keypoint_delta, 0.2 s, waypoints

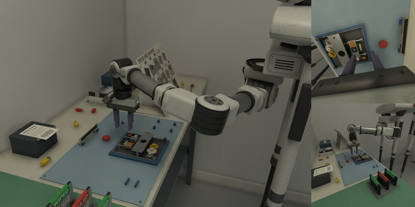R -107 499 881, 0 100 0, -95 0 32, 42. Base. Camera 584, 1 42 91, 100 -3 0

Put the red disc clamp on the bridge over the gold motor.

R453518519499500499499500499 B500500500
